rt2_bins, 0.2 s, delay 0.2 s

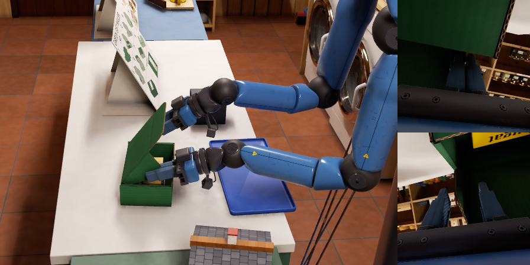R 623 -50 122, 83 4 -56, -3 100 3, 47. L 614 135 91, 95 11 -29, -12 99 -3, 6. Base. Camera 433 1449 1017, 4 -86 -51, -100 -7 3

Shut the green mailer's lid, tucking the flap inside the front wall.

0 119 112 139 121 140 133 128 128 128 128 128 128 128 240 128 128 128
